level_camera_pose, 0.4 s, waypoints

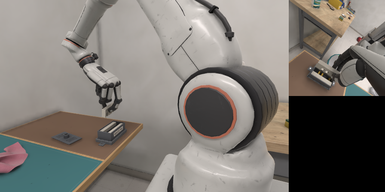R -159 215 700, -5 100 8, 95 7 -32, 12, tips 21 50 177, 33 83 178, 9 83 178, -15 61 79, -31 60 72. Base. Camera 1190, 0 23 97, 100 0 0
R460554425495600508595507468012t500500500i500500500m500500500r500500500l500500500 B500500500

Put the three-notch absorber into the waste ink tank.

R460564425499600501593501464000t501512497i499493498m500494497r500501500l501500500
